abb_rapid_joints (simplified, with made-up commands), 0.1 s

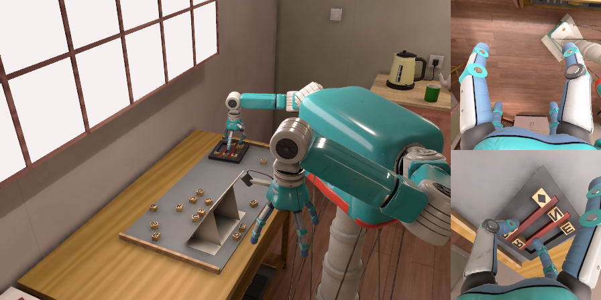R joints -34 56 37 84 65 -88 8, 121 -725 81, -1 1 -100, 74 -67 -1, 33, tips 0 -23 123, 96 0 108, 0 23 123, -98 0 106. L joints 94 68 -59 88 -74 112 -45, 464 318 462, 0 0 -100, 0 -100 0, 126, tips 0 73 123, 73 0 123, 0 -73 123, -73 0 123. Torso joints 530. Base. Camera 835 902 1043, -33 -81 -49, -92 39 -2
T_ROB_R: MoveAbsJ [-33.8,56.4,36.7,83.9,65.1,-88.4,7.6], v10, fine, tool0;
T_ROB_R: g_MoveTo 32.9;
T_ROB_R: Set_thumb [0.0,-23.1,123.1];
T_ROB_R: Set_index [96.2,0.0,107.8];
T_ROB_R: Set_middle [0.0,23.2,122.9];
T_ROB_R: Set_ring [-98.2,0.0,106.3];
T_ROB_L: MoveAbsJ [93.6,68.3,-59.2,88.1,-74.2,111.9,-45.1], v10, fine, tool0;
T_ROB_L: g_MoveTo 126.1;
T_ROB_L: Set_thumb [0.0,72.7,123.1];
T_ROB_L: Set_index [72.8,0.0,123.1];
T_ROB_L: Set_middle [0.0,-72.8,123.1];
T_ROB_L: Set_ring [-72.8,0.0,123.1];
Set_torso [529.8];
Set_base [0.0,0.0,0.0];

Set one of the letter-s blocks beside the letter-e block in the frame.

T_ROB_R: MoveAbsJ [-33.7,56.6,36.7,84.5,65.3,-88.9,8.3], v50, fine, tool0;
T_ROB_R: g_MoveTo 32.7;
T_ROB_R: Set_thumb [0.0,-23.0,123.1];
T_ROB_R: Set_index [98.4,0.0,105.8];
T_ROB_R: Set_middle [0.0,23.7,123.0];
T_ROB_R: Set_ring [-97.9,0.0,106.7];
